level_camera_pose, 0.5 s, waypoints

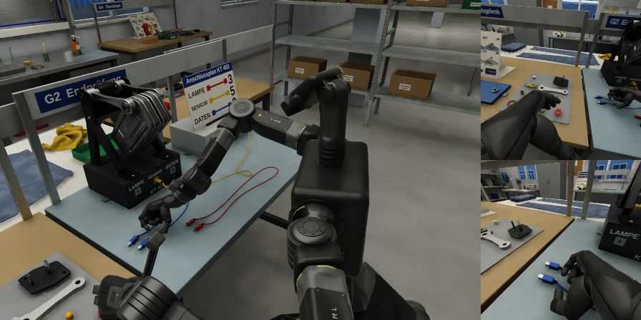R -285 728 797, -23 81 -54, -92 0 39, 13, tips 17 27 106, 17 66 108, 7 44 74, -10 40 66, -22 39 59. L -226 586 475, 9 76 64, 99 0 -14, 96, tips 15 12 123, 21 -106 124, 4 -106 125, -13 -107 122, -28 -104 102. Base. Camera 757, 0 50 87, 100 0 0
R429682449477581446408500539013t500500500i500500500m500500500r500500500l500500500 L443647369509576564599500486096t500500500i500500500m500500500r500500500l500500500 B500500500

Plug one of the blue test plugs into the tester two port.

R425688446482589458408500540013t500501500i500501499 L443647368
